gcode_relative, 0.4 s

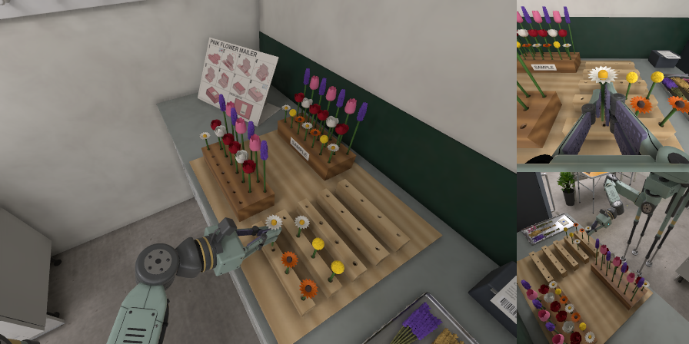R 806 -19 157, 94 1 -34, 1 -100 0, 5. Base. Camera 670 -238 645, 31 60 -74, 88 -48 -2

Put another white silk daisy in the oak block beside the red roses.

G91 G1 X-9.9 Y67.2 Z21.5 A0.0 B0.0 C0.0 S5.1
